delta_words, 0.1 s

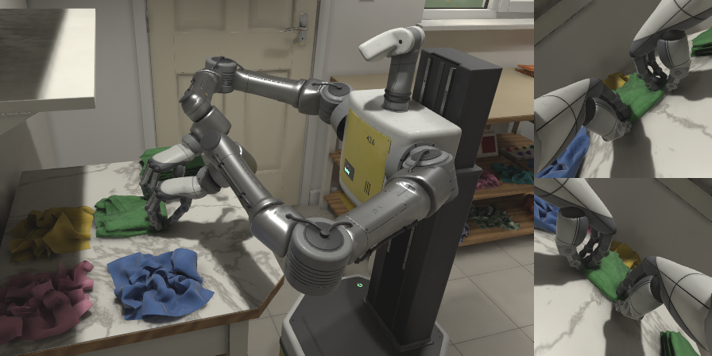R -245 639 1022, -25 96 -16, -80 -30 -52, 9, tips 17 40 133, 24 64 135, 6 67 135, -11 62 132. L -211 638 920, -30 95 -2, 95 30 6, 7, tips 17 -42 133, 24 -63 134, 7 -65 134, -11 -62 132. Base. Camera 1457, 2 49 87, 100 -5 0

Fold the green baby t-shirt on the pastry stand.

R left 1 down 2 tipaway 0 open 2t499499500i500500500m500500500r500500500 L down 1 tipaway 0 open 4t499503501i500499501m500500501r500500500 B500500500
